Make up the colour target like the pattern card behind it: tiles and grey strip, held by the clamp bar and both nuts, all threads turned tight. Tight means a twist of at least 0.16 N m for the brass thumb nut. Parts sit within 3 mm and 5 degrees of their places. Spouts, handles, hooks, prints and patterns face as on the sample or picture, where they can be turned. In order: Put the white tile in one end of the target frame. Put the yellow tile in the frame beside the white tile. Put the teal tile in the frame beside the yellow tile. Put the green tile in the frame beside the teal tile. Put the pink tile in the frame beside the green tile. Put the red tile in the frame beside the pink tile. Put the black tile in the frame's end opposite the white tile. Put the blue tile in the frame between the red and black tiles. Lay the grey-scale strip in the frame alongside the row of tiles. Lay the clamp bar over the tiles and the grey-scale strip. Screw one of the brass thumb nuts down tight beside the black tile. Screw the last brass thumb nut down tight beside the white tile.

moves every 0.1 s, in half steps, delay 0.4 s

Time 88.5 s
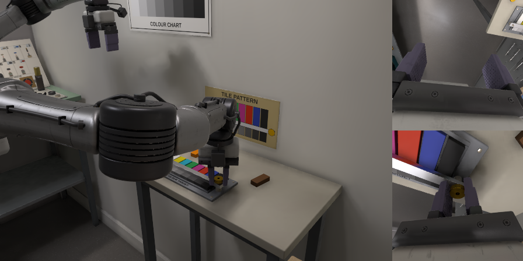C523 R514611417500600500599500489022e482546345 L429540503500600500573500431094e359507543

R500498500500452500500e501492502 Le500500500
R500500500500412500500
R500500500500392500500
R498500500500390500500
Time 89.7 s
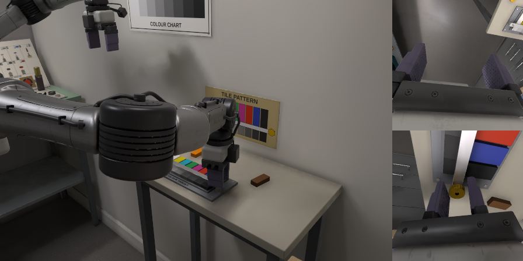C523 R514611417501600500529499596032e481546345 L429540503500600500573500431094e359507543

R500500500500388500500
R500500500500388500500e500494500 Le500500500
R500500500500388502500
R500498500500390502500
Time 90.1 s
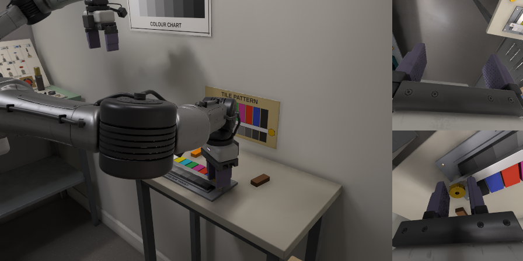C523 R514611417500600500449500586032e482546345 L429540503500600500573500431094e359507543

R500500500500390500500
R500502500500390500500
R500502500500388500500
R500500500500388500500e500494500 Le500500500
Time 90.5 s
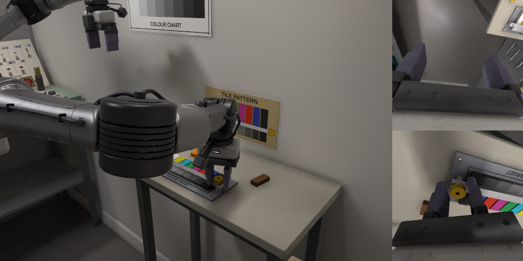C523 R514611417500600500402500519032e482546345 L429540503500600500573500431094e359507543

R500498500500388500500
R500498500500388502500
R498502500500388502500
R500500500502390500500
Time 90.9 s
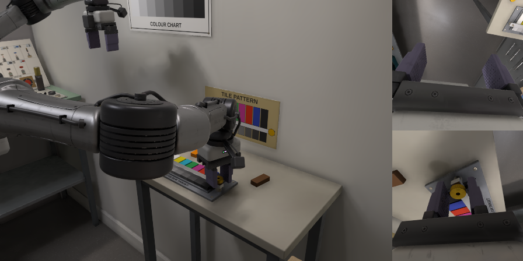C523 R514611417500600500419500441032e482546345 L429540503500600500573500431094e359507543

R500500500502390500500
R500500498500388500500e500494500 Le500500500
R500500500500388500500
R500498500500396500500
